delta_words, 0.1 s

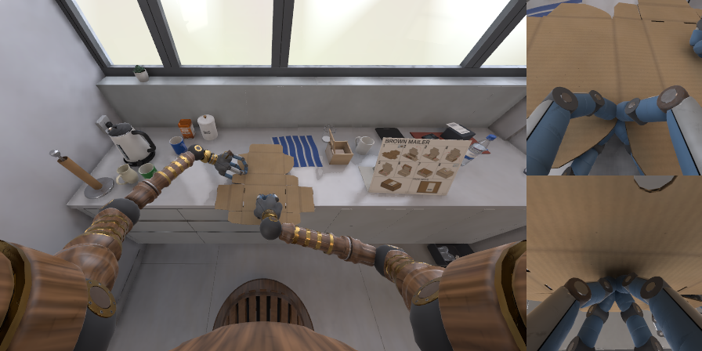R 18 797 468, -3 61 79, -73 -56 40, 2, tips 0 -8 180, 12 2 180, 0 13 181, -12 2 181. L -102 776 639, 83 55 1, 33 -48 -81, 7, tips 0 15 168, 12 4 168, -2 -12 168, -13 -2 169. Base. Head 0 52. Camera 827, 0 79 62, 100 0 0

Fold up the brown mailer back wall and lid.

R down 12 away 1 tipaway 0 close 2t500511493i482498489m500480488r518498489 L right 1 tipaway 0 close 7t500498499i491495493m502510494r511502493 B500500500
